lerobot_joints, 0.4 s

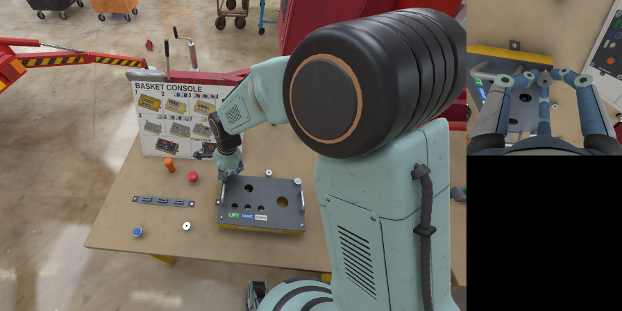R joints -34 30 109 -2 37 57, 386 272 93, -1 3 -100, 93 -36 -2, 19, tips 0 -16 146, 16 10 146, -15 9 146. Torso joints 309. Base. Camera 41 217 701, 57 5 -82, 10 -100 0
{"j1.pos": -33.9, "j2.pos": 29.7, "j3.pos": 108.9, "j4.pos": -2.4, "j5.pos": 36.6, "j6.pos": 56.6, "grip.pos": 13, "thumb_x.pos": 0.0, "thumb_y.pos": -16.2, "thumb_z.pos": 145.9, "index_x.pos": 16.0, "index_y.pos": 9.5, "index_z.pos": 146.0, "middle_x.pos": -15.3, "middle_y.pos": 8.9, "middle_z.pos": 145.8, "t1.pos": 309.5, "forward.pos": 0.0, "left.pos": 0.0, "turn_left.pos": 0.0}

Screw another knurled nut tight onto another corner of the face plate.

{"j1.pos": -33.9, "j2.pos": 30.3, "j3.pos": 108.9, "j4.pos": -2.4, "j5.pos": 35.9, "j6.pos": 56.5, "grip.pos": 3, "thumb_x.pos": 0.0, "thumb_y.pos": -2.1, "thumb_z.pos": 139.2, "index_x.pos": -2.1, "index_y.pos": -0.8, "index_z.pos": 135.0, "middle_x.pos": 1.6, "middle_y.pos": -1.0, "middle_z.pos": 135.8, "t1.pos": 309.5, "forward.pos": 0.2, "left.pos": 0.0, "turn_left.pos": 0.0}
